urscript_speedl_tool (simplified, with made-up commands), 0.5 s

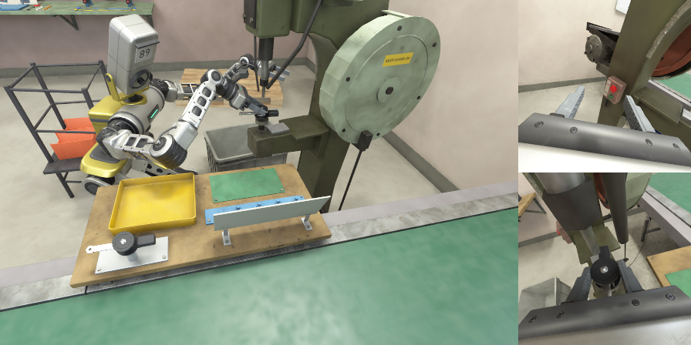R 27 467 913, 82 55 16, 19 0 -98, 47. L 146 479 1290, 91 17 -38, -38 0 -92, 70. Base. Camera 1426, 3 65 76, 100 -4 0

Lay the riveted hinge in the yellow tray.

right: speedl(in_tool([-0.068, 0.098, -0.139, 0.00, -0.01, 0.00]), a=5)
right: rq_move(173)
left: speedl(in_tool([0.000, 0.000, 0.000, 0.00, 0.00, 0.00]), a=5)
left: rq_move(93)
set_base([0.000, 0.000, 0.000])
